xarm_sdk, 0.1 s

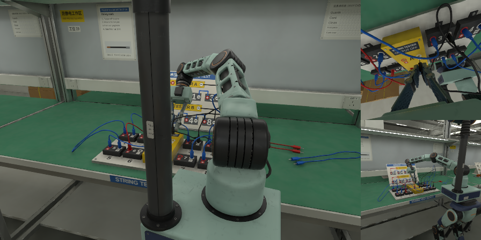R 414 315 961, -70 -8 -71, 11 -99 0, 12. Base. Camera -427 -50 1357, 86 34 -37, 37 -93 -1
arm.set_servo_cartesian([414.0, 315.2, 961.1, 179.9, 44.9, 6.0])
arm.set_gripper_position(74)
base.move(0.0, 0.0, 0.0)

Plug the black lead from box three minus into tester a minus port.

arm.set_servo_cartesian([414.7, 314.5, 956.4, 179.9, 44.7, 5.9])
arm.set_gripper_position(2)
